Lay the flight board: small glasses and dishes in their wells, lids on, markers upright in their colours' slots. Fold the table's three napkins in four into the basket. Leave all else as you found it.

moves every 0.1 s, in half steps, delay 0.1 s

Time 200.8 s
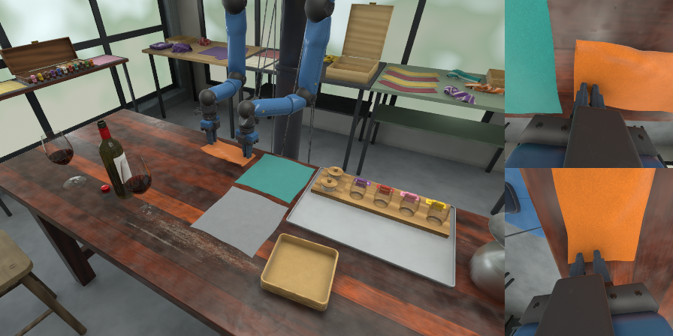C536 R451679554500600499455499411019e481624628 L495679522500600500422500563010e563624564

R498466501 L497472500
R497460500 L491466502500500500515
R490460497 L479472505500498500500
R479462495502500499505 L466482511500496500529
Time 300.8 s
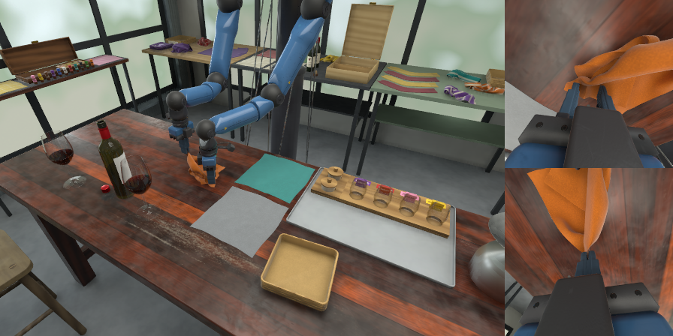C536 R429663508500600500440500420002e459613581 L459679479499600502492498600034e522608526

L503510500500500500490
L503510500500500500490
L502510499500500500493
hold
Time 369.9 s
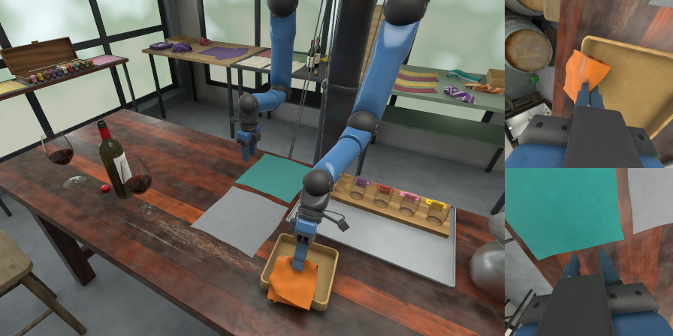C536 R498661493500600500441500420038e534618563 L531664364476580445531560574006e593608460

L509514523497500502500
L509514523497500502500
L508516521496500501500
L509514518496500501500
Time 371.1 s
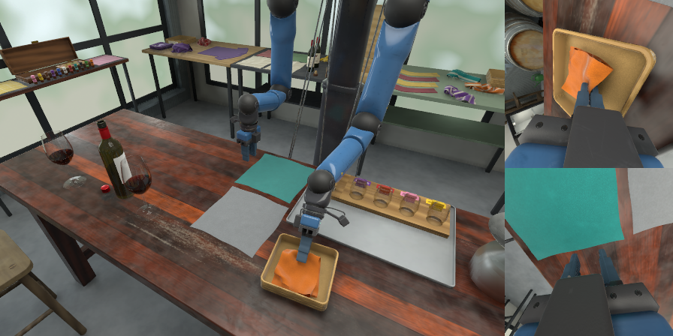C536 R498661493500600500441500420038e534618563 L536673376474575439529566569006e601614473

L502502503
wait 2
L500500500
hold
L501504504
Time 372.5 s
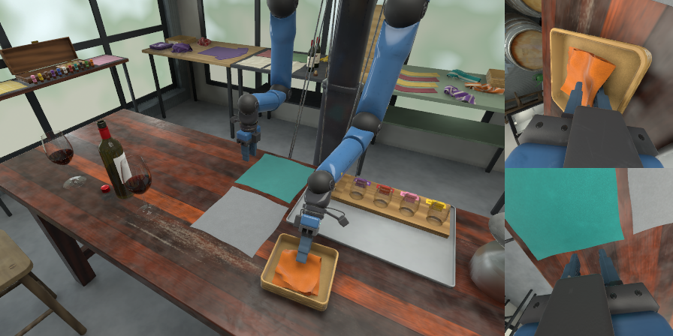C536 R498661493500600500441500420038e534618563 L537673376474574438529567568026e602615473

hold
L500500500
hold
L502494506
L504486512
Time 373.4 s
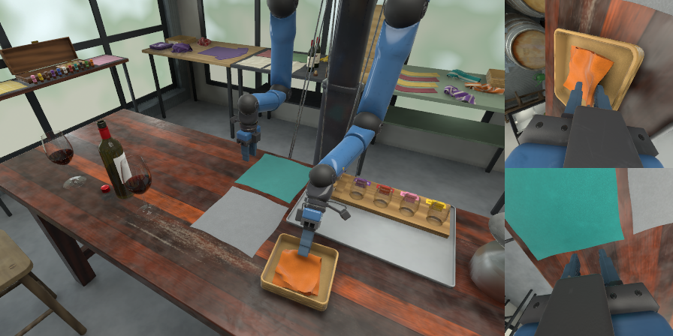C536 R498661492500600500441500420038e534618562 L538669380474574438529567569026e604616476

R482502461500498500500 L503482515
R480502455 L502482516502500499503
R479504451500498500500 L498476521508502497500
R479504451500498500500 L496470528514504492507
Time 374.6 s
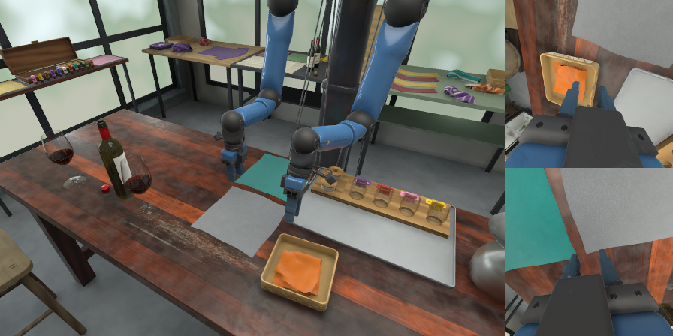C536 R485664462500600501444501417038e520614534 L529653400487594470543533584037e595613472

R477502452498498501500 L453524537520504490500
R480502453500498500500 L453528534518504491500
R479502451500498500500 L453528534517504493500
R479504451498498501500 L453528534517504493500
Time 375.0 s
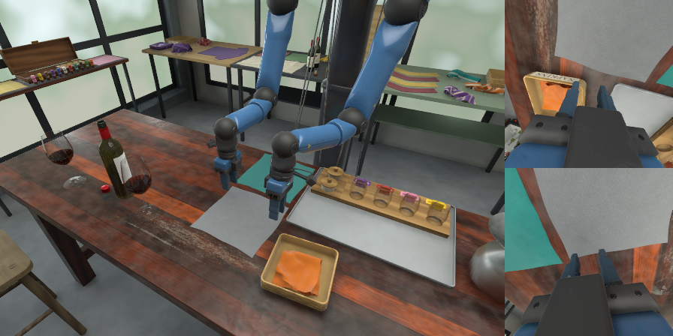C536 R480665451500600501446501416038e515610524 L519659408493598484548517586037e586609468

R479504451497498500500 L455526533517504493500
R480502455499498498500 L457524532517504493500
R482500461500498500500 L466520525514504495500
R486502468 L475514521510502497500
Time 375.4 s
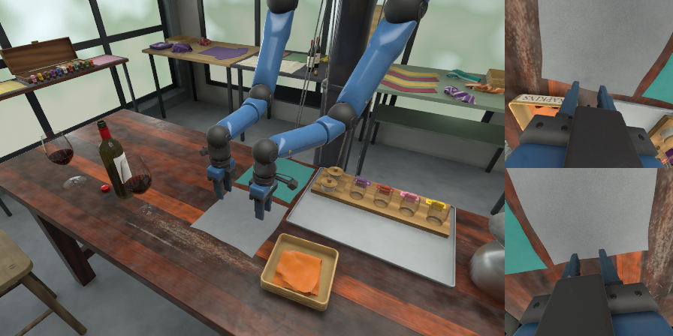C536 R475665440501600500447501415038e510604514 L509664415499600497552503586037e576602464

R493500480 L488506511
hold
hold
hold
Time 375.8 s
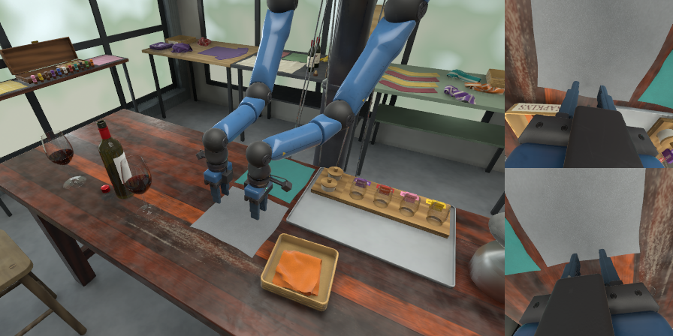C536 R474666437500600500447500415038e508600509 L507666417500600500552500585037e572600462

R503510500 L503510500
R504522499500498500500 L504522499
R507532500 L506532498
R507536500 L507538500
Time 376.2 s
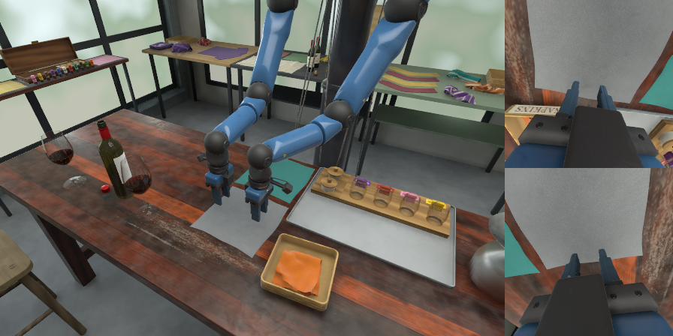C536 R475669437500600500448500415038e508600509 L507669417500600500552500585037e573600462

R507532500 L506532501
R504522499 L504522499
R502516499 L502516499
R500516500 L500514500
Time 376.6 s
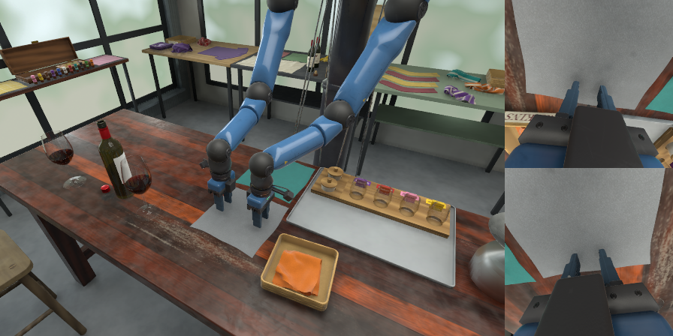C536 R476676437500600500448500415038e508600508 L508676417500600500552500585037e573600462

R500514500 L500514500
R500512500 L500514500
R500506500
R501502502
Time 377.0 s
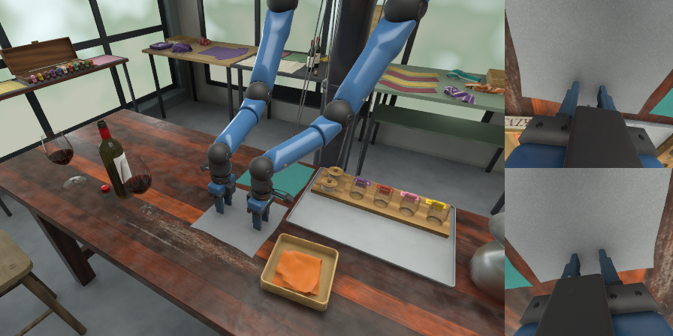C536 R476679437500600500448500415038e508599507 L508679417500600500552500585037e572599461

hold
L501500502
R500500500
R500502500 L500502500
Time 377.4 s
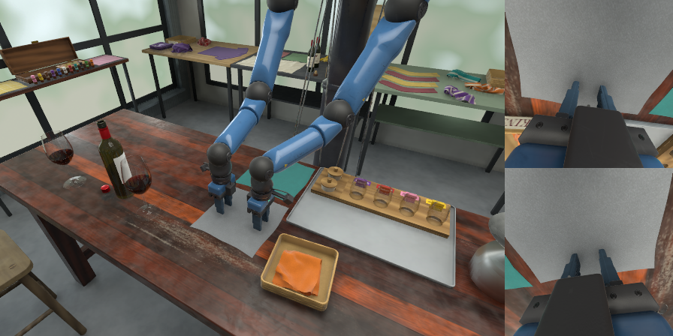C536 R476679437500600500448500415038e508599507 L508679417499600500552500585037e572599461

R500504500 L500504500
L500506500
R500502500
hold
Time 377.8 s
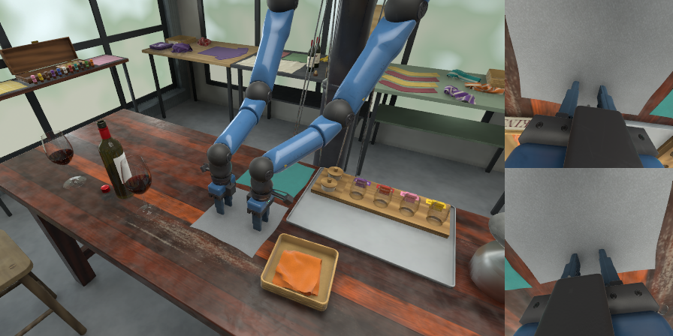C536 R476679437500600500448500415038e508599506 L508679417499600500552500585037e571599461

R500504500500498500493 L501506502500498500494
R500506500
R500506500500500500500
hold
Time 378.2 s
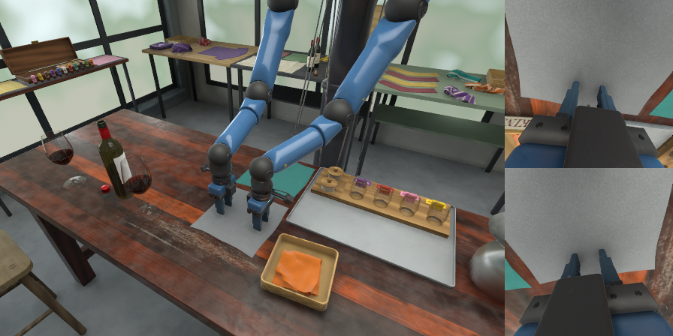C536 R476679437500600500449500414037e508598506 L508679417499600500551500586036e571598461

hold
hold
R500506500500500500492 L502506499500500500493
hold
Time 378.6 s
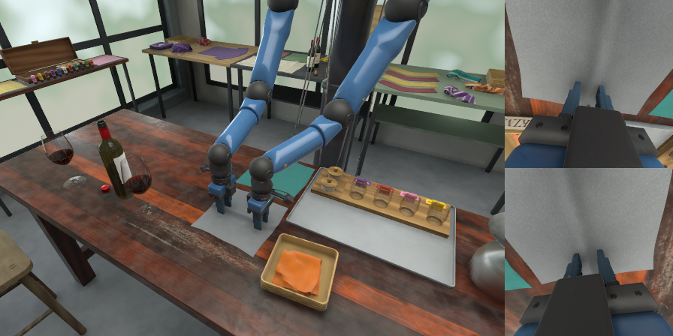C536 R476679437500600500448500414025e508598506 L508679417499600500551500586025e571599461

hold
hold
R501508502500500500493 L500508500500500500492
L500506500
R500506500
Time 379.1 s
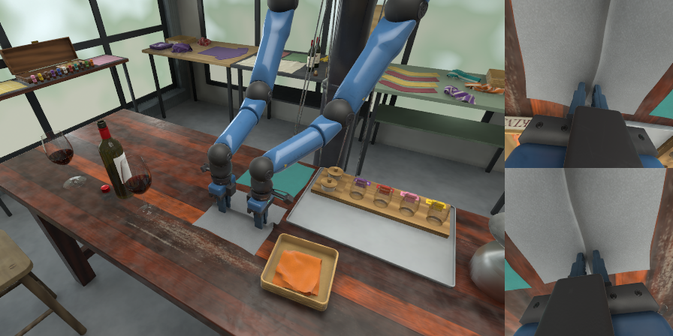C536 R476679437500600500448500414017e508599506 L508679417499600500551500586016e571598461

hold
R500508500500500500493 L502506499502500499493
hold
R500506503
hold
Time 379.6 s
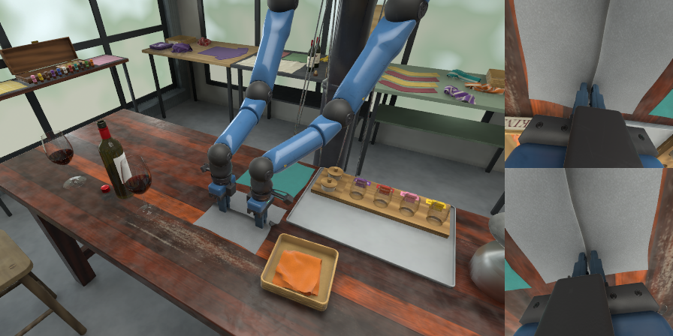C536 R476679437500600500448500414010e508598506 L508679417500600500551500586009e571598461

R500506500502500499495 L500508500500500500495
R500508500502500499495 L501506502500500500495
hold
R500506500
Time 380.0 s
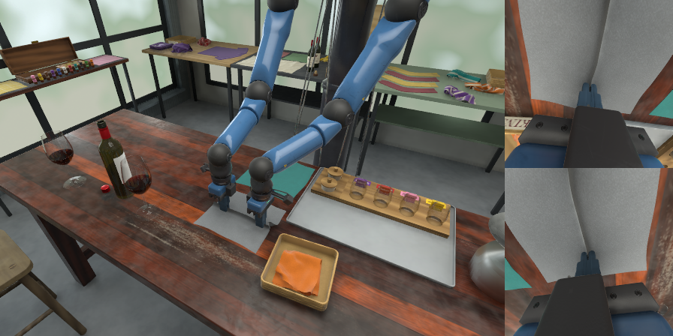C536 R476679437500600500448500414002e508598506 L508679417500600500551500586002e571598461

hold
L502508499
hold
hold
L501506502
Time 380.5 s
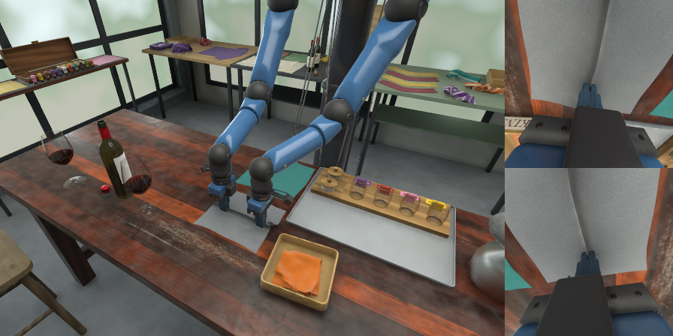C536 R476679437500600500448500414002e508598506 L508679417500600500551500586002e571598461

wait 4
R500504500
hold
R500506500 L503508500
hold
hold
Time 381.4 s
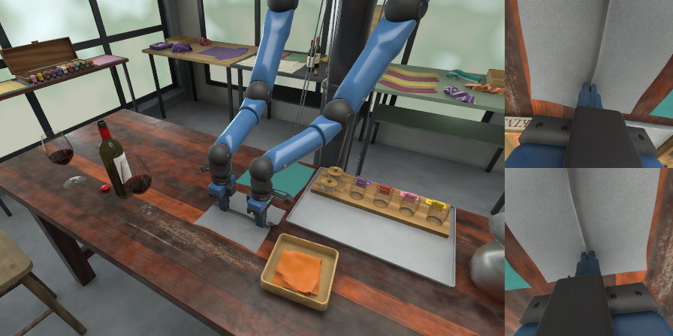C536 R476679437500600500448500414002e508598506 L508679417500600500551500586002e571598461

L500506500
hold
hold
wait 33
R498494501 L502496499
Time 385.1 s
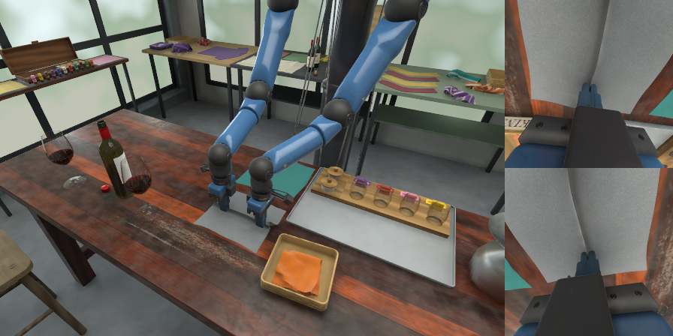C536 R476679437500600500448500414002e508598506 L508679417500600500551500586002e571598461

R498484501 L502484499500502500500
R500474500500502500500 L499472498
R501468502 L500468500
R498466501 L499466498500502500500
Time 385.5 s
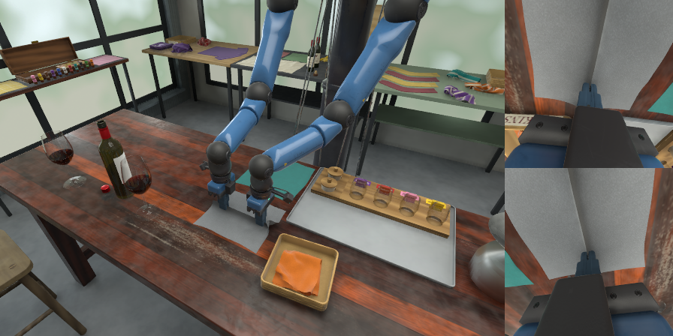C536 R476676437500600500448500415002e508600507 L508676417500600500552500585002e572599462

R498466501500502500500 L499466498
R497468500 L496466495
R496470495 L495468494
R495470494500502500500 L494468492500502500500
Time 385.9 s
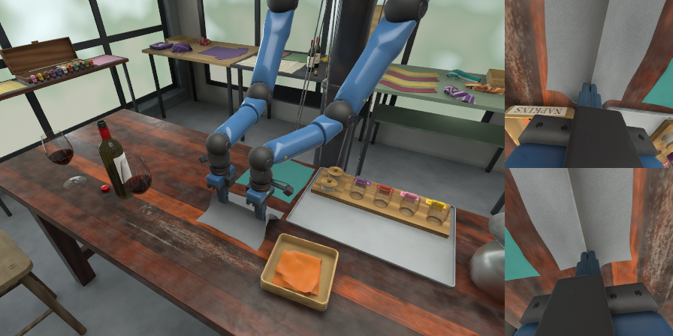C536 R475669437500600500447500415002e509600509 L508669416499600500553500585002e573600462

R492468493 L493468490
R490464490497502502500 L489464486497502502500
R487460485495504504500 L485462479494504502500
R484462482495504504500 L482462476494504502500
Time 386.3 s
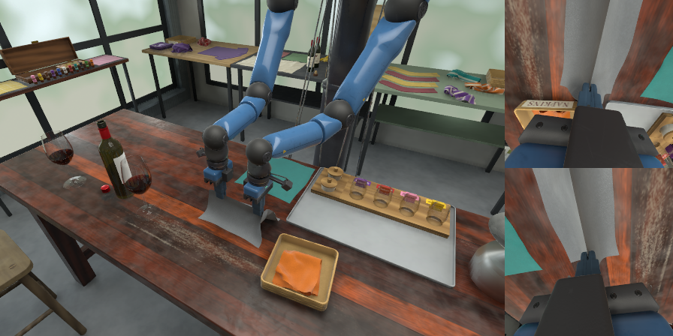C536 R474661435500600499446499416002e508600508 L506661414498600499554502584002e572599461

R481462477494504505500 L477462472494504505500
R479464475494504505500 L476464471494504505500
R478462474494504505500 L477466469494504505500
R477462472494504505500 L477464469494504505500
